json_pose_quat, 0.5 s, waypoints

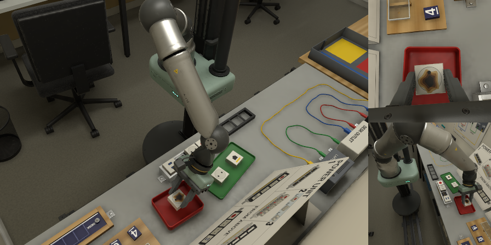R 434 484 868, 51 0 -86, 0 -100 0, 44. Camera 731 780 1690, -46 -47 -75, -76 65 6
{"arm": {"position": [0.434, 0.484, 0.868], "rotation": [0.001, 0.965, -0.002, 0.264], "gripper": 0.044}}

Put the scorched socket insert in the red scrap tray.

{"arm": {"position": [0.431, 0.482, 0.831], "rotation": [0.001, 0.965, -0.001, 0.263], "gripper": 0.032}}
